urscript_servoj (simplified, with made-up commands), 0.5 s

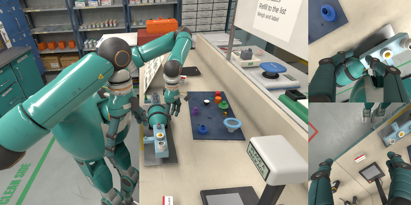R joints 104 70 -52 104 116 -115 -24, 383 -214 324, 0 0 -100, 0 100 0, 126, tips 0 -75 146, 12 74 147, -12 74 147. L joints 112 64 -88 124 -72 78 -13, 351 132 152, 0 0 -100, -4 -100 0, 27, tips 0 22 145, 12 -22 147, -12 -21 146. Torso joints 482. Base. Camera 671 -517 694, -45 71 -54, 86 51 -5
right: servoj([1.8122, 1.2150, -0.9119, 1.8121, 2.0216, -1.9990, -0.4177])
right: rq_move(0)
right: set_thumb([0.000, -0.075, 0.146])
right: set_index([0.012, 0.074, 0.147])
right: set_middle([-0.012, 0.074, 0.147])
left: servoj([1.9597, 1.1253, -1.5386, 2.1593, -1.2533, 1.3648, -0.2197])
left: rq_move(201)
left: set_thumb([0.000, 0.022, 0.145])
left: set_index([0.012, -0.022, 0.147])
left: set_middle([-0.012, -0.021, 0.146])
set_torso([0.482])
set_base([0.000, 0.000, 0.0000])

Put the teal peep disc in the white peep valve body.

right: servoj([1.8215, 1.2178, -0.9080, 1.8142, 2.0252, -2.0031, -0.4133])
left: servoj([1.8959, 1.4736, -1.5919, 2.1596, -1.2823, 1.4055, -0.4578])
left: rq_move(228)
left: set_thumb([0.000, 0.013, 0.143])
left: set_index([0.012, -0.015, 0.145])
left: set_middle([-0.012, -0.014, 0.145])
set_torso([0.480])
